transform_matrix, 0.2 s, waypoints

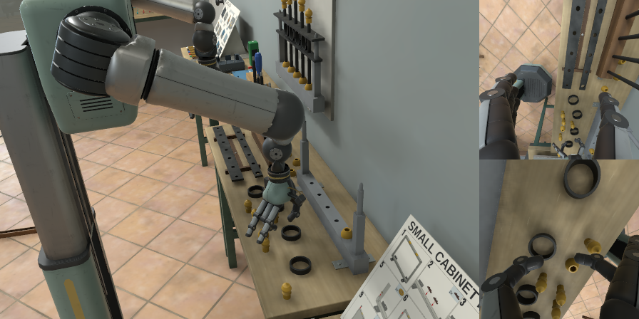R 440 1 833, 0 -8 -100, -89 -46 4, 44, tips 0 -32 129, 23 102 129, 0 30 131, -23 102 129. L 332 445 1031, 0 0 -100, 100 1 0, 126, tips 0 76 145, 23 -74 147, 0 -74 147, -23 -74 147. Base. Camera 178 -1009 1618, 14 87 -48, 98 -20 -8
right matrix: 0.461 -0.887 0.001 0.440 -0.884 -0.460 -0.080 0.001 0.071 0.036 -0.997 0.833; gripper: 0.044; thumb: 0.000 -0.032 0.129; index: 0.023 0.102 0.129; middle: 0.000 0.030 0.131; ring: -0.023 0.102 0.129
left matrix: -0.008 1.000 0.002 0.332 1.000 0.008 0.002 0.445 0.002 0.002 -1.000 1.031; gripper: 0.126; thumb: 0.000 0.076 0.145; index: 0.023 -0.074 0.147; middle: 0.000 -0.074 0.147; ring: -0.023 -0.074 0.147
base: 0.000 0.000 0.000

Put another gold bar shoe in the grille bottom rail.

right matrix: 0.400 -0.916 -0.035 0.402 -0.917 -0.399 -0.030 0.025 0.014 0.044 -0.999 0.816; index: 0.023 0.103 0.129; ring: -0.023 0.102 0.130
